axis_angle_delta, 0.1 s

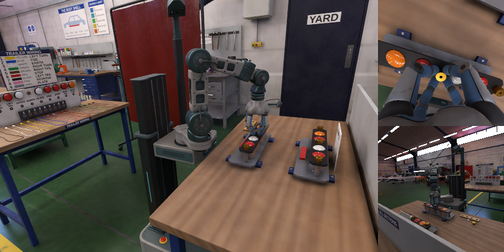R 406 72 106, 0 0 -100, -46 -89 0, 20, tips 0 -19 157, 19 0 158, 0 20 157, -20 0 157. Base. Camera 624 -943 524, -48 81 -35, 87 48 -7

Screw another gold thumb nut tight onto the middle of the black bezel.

position: -0.1 0.0 0.1; rotation: 0.00 0.00 -1.00 11.6; gripper: 2.6; thumb: 0.0 -0.4 -0.1; index: 0.4 0.0 -0.1; middle: 0.0 0.4 -0.1; ring: -0.4 0.0 -0.1
base: 0.0 0.0 0.0
